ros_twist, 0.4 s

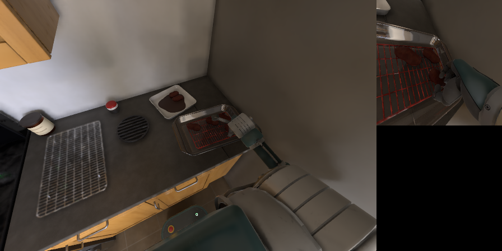R 374 -402 946, 0 -1 -100, 65 -76 1, 10, tips 18 29 107, 17 65 108, 6 43 74, -10 40 66, -22 39 59. Base. Head -25 55. Camera 116 -36 1552, 52 -24 -82, -42 -91 0

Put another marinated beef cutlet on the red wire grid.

twist: {linear: {x: 0.107, y: 0.038, z: 0.075}, angular: {x: 0.00, y: 0.00, z: 0.00}}
gripper: {position: 0.011}
thumb: {thumb_x: 0.000, thumb_y: 0.000, thumb_z: 0.000}
index: {index_x: 0.000, index_y: 0.000, index_z: 0.000}
middle: {middle_x: 0.000, middle_y: 0.000, middle_z: 0.000}
ring: {ring_x: 0.000, ring_y: 0.000, ring_z: 0.000}
little: {little_x: 0.000, little_y: 0.000, little_z: 0.000}
cmd_vel: {linear: {x: 0.000, y: 0.000}, angular: {z: 0.000}}
head: {pan: 0.00, tilt: 0.00}
